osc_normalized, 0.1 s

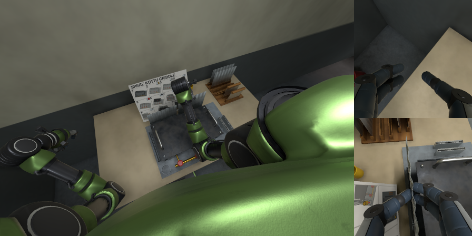R 519 -317 213, -10 -50 -86, -100 3 9, 0, tips 0 -8 144, 12 7 146, -12 7 146. L 482 413 258, 32 30 -90, 57 -82 -8, 30, tips 0 24 145, 12 -23 147, -12 -22 147. Base. Camera 94 -25 845, 44 -19 -88, -39 -92 0

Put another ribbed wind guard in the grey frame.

[-0.001, -0.002, -0.015, 0.000, 0.000, 0.000, 1.00, 0.000, 0.000, 0.000, 0.000, 0.000, 0.000, 0.000, 0.000, 0.000, 0.000, 0.000, 0.000, 0.000, 0.000, 0.000, 0.53, 0.000, 0.000, 0.000, 0.000, 0.000, 0.000, 0.000, 0.000, 0.000, 0.000, 0.000, 0.000]
